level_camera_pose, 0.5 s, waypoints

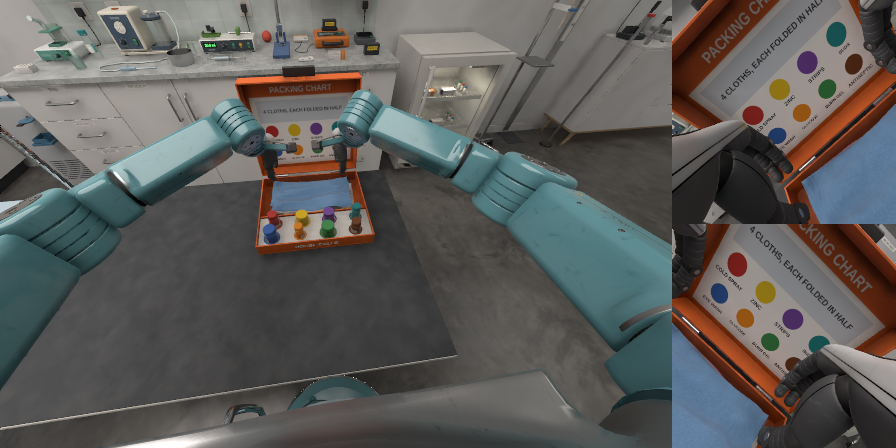R 13 391 521, -1 100 7, -14 -7 99, 36, tips 15 21 125, 21 72 126, 4 72 125. L -172 392 494, -1 100 7, 14 7 -99, 36, tips 15 -21 124, 21 -72 125, 4 -72 125. Base. Head -8 52. Camera 522, 0 79 62, 100 0 0
R503598380499600507486493599036t500500500i500500500m500500500 L457598373499600507514507401036t500500500i500500500m500500500 B500500500 E500500

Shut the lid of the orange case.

R505594371500600501486500599036i499499500 L458594365500600500514500401036
